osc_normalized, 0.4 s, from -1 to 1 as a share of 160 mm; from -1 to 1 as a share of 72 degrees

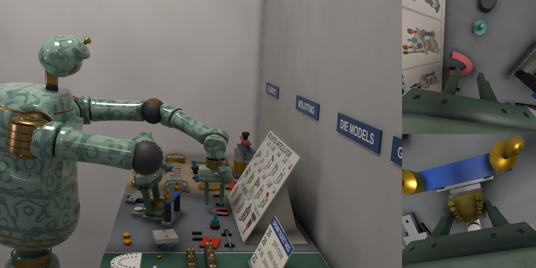R 398 19 888, 18 -6 -98, -31 -95 1, 68. L 605 58 896, -1 1 -100, -100 5 1, 38. Base. Camera 441 -1476 1426, 7 98 -19, 100 -7 3

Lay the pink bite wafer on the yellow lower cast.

[0.000, 0.001, 0.055, 0.000, 0.000, 0.000, -0.47, 0.009, -0.009, -0.060, -0.004, 0.000, -0.004, 0.30, 0.000, 0.000, 0.000]
